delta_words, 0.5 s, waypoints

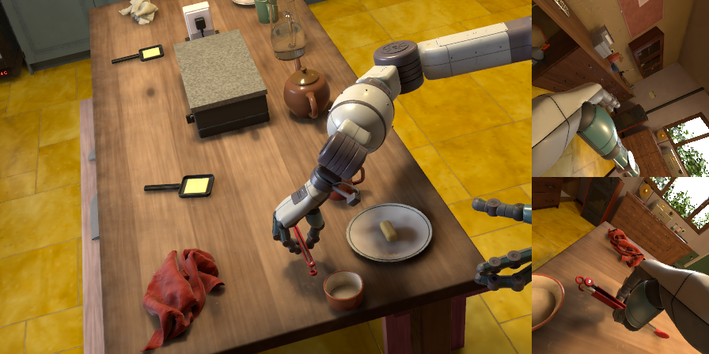R -87 1103 1137, -1 100 6, -99 0 -14, 9, tips 21 41 152, 29 69 154, 6 71 153. L 241 840 835, -99 -1 17, 17 -13 98, 119, tips 21 13 152, 30 -130 154, 6 -130 154. Camera 1153, -9 62 78, 99 15 0

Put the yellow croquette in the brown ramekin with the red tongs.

R left 2 up 57 away 6 tipnear 22 cw 2 tipright 4 close 9t504523492i500483493m501493497 L right 0
